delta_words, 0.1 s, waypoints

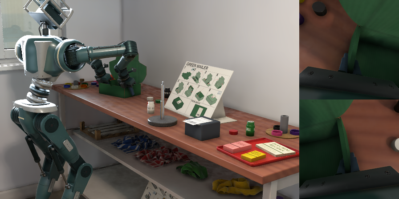R -115 554 2631, 32 87 38, 77 0 -64, 9. L -280 555 2792, 33 86 39, 77 -1 -63, 9. Base. Camera 577, 0 22 98, 100 -1 0

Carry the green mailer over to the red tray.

R right 2 down 2 away 1 tipaway 1 ccw 1 tipright 1 open 21 L right 1 down 14 away 4 ccw 1 close 9 B499499500
